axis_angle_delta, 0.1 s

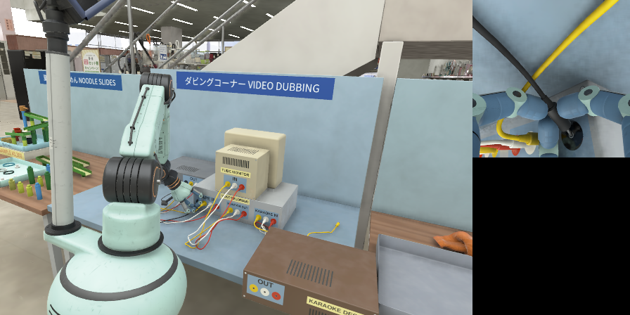R 449 117 24, 43 -40 -81, 90 27 35, 8, tips 0 -12 131, 12 7 131, -10 3 130. Base. Camera -521 -528 622, 87 41 -29, 43 -90 4

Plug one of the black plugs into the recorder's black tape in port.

position: 0.2 -0.1 0.3; rotation: -0.08 -0.44 0.89 5.6; gripper: 0.0; thumb: 0.0 0.6 -0.4; index: -1.1 -0.6 -0.7; middle: 0.9 -0.3 -0.6
base: 0.0 0.0 0.0
